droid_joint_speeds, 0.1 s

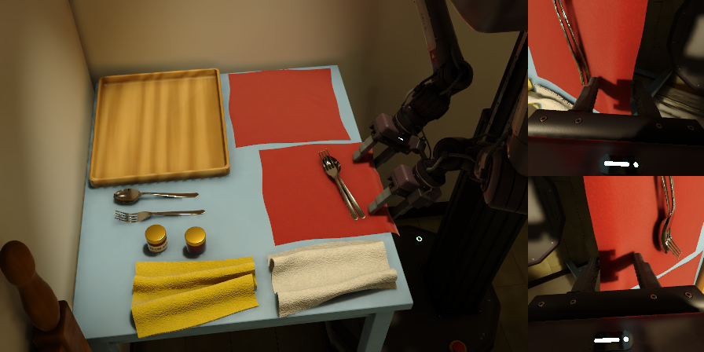R joints 0 25 -101 79 60 -43 -36, 188 -83 1, 57 0 -82, 82 0 57, 49. L joints 9 23 -115 77 61 -51 -27, 188 73 1, 58 0 -82, -82 0 -58, 49. Torso joints 944. Base. Camera 546 841 1039, -8 -65 -75, -99 12 0

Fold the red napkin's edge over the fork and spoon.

[-0.02, 0.02, -0.02, 0.05, 0.06, -0.01, -0.05, 0.59, -0.01, 0.00, -0.02, 0.05, 0.06, -0.03, -0.06, 0.59, 0.000, 0.000, 0.000, 0.00]
